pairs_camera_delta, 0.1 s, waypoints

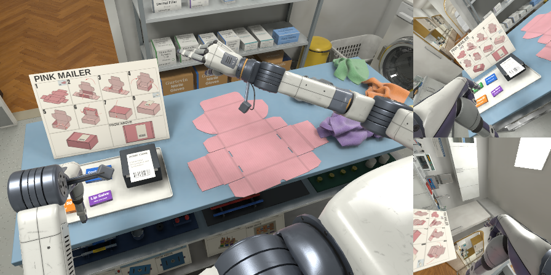R -34 -219 850, -67 -18 72, -64 -35 -69, 72, tips 15 -12 123, 15 106 124, 6 43 74, -10 40 66, -22 39 60. L -295 139 688, -1 68 74, 33 70 -64, 72, tips 15 12 123, 15 -106 124, 6 -44 74, -10 -40 66, -22 -39 60. Base. Camera 833, 1 -68 -74

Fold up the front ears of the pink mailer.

R: position x=+87 y=+19 z=+83 rotation rx=-46.0 ry=+10.0 rz=+12.9 grip=-1 thumb thumb_x=+0 thumb_y=+0 thumb_z=+0 index index_x=+0 index_y=+0 index_z=+0 middle middle_x=+0 middle_y=+0 middle_z=+1 ring ring_x=+0 ring_y=+0 ring_z=+0 little little_x=+0 little_y=+0 little_z=+0 | L: position x=+0 y=+0 z=+1 grip=-1 thumb thumb_x=+0 thumb_y=+0 thumb_z=+0 index index_x=+0 index_y=+0 index_z=+0 middle middle_x=+0 middle_y=+0 middle_z=+1 ring ring_x=+0 ring_y=+0 ring_z=+0 little little_x=+0 little_y=+0 little_z=+0 | base forward=+0 left=+0 turn_left=+0.0
